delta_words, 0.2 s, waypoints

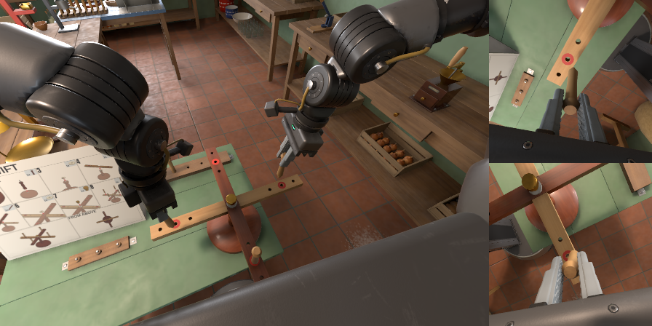R 101 409 324, -26 96 -3, -16 -1 99, 19. L -183 408 178, -13 99 -10, 63 0 -78, 20. Base. Camera 703, 0 80 60, 100 0 0

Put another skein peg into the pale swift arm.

R right 0 close 9 L right 1 down 11 away 13 tipaway 0 close 8 B500500500
